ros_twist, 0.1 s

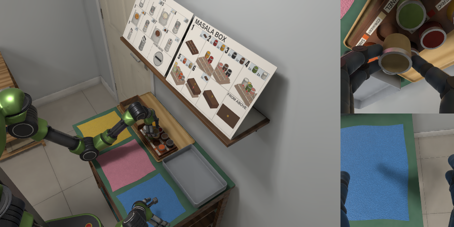R 598 -162 133, 53 21 -82, 37 -93 0, 126, tips 0 -75 146, 12 74 147, -12 74 147. L 672 326 114, 24 -15 -96, 52 86 0, 34, tips 0 25 145, 12 -27 146, -12 -26 146. Base. Camera 554 -700 1343, 14 68 -72, 98 -20 0

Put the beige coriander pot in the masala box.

right_twist: {linear: {x: 0.000, y: 0.000, z: 0.000}, angular: {x: 0.00, y: 0.00, z: 0.00}}
right_gripper: {position: 0.126}
right_thumb: {thumb_x: 0.000, thumb_y: 0.000, thumb_z: 0.000}
right_index: {index_x: 0.000, index_y: 0.000, index_z: 0.000}
right_middle: {middle_x: 0.000, middle_y: 0.000, middle_z: 0.000}
left_twist: {linear: {x: 0.006, y: -0.022, z: -0.080}, angular: {x: 0.05, y: -0.02, z: -0.03}}
left_gripper: {position: 0.020}
left_thumb: {thumb_x: 0.000, thumb_y: 0.000, thumb_z: 0.000}
left_index: {index_x: 0.000, index_y: 0.000, index_z: 0.000}
left_middle: {middle_x: 0.000, middle_y: 0.000, middle_z: 0.000}
cmd_vel: {linear: {x: 0.000, y: 0.000}, angular: {z: 0.00}}
